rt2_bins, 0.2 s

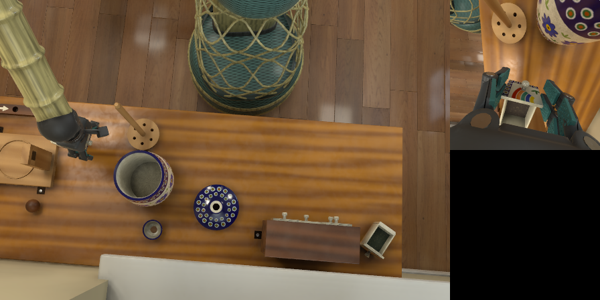R 550 -523 153, -1 -4 -100, 95 -32 0, 67. Base. Camera 793 -162 1291, -17 2 -99, 7 100 0

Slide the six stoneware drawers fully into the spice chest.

0 141 150 164 127 127 132 124 128 128 128
